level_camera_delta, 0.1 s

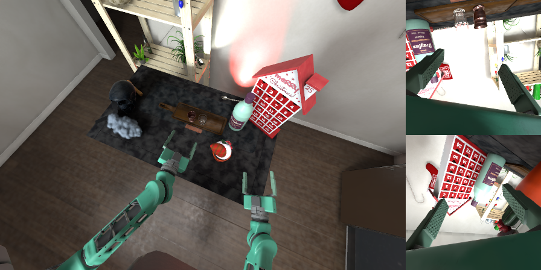R 240 619 53, 13 12 98, -78 62 3, 104. L -87 592 208, 29 27 92, -84 -38 38, 104. Base. Head 23 69. Camera 1670, 0 93 36, 100 0 0

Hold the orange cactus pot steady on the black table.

R497495501503478450500 L508485488529527543500
